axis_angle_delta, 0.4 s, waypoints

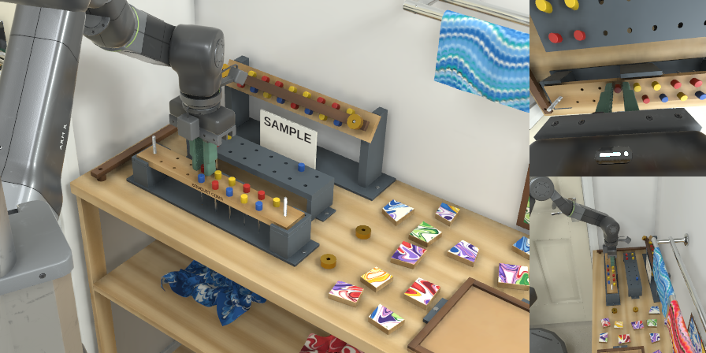R 445 -439 77, 0 0 -100, -90 -43 0, 17. Camera -747 37 944, 73 -37 -57, -44 -90 1

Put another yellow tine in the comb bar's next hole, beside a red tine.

position: 0.0 -0.1 0.7; gripper: 2.6
